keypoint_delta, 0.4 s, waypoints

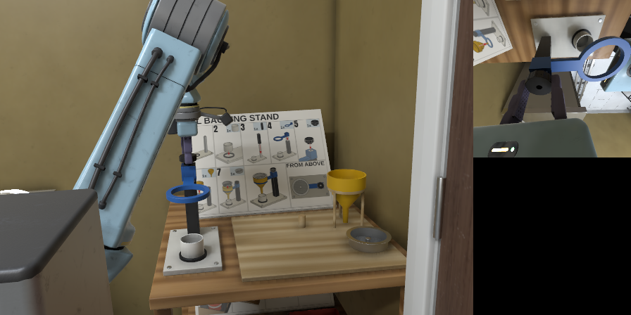R -119 200 860, -1 100 0, 26 0 -96, 35. Base. Camera 1258, -1 23 97, 100 5 0

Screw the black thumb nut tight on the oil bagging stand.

R485502501541500489463500515 B500499500
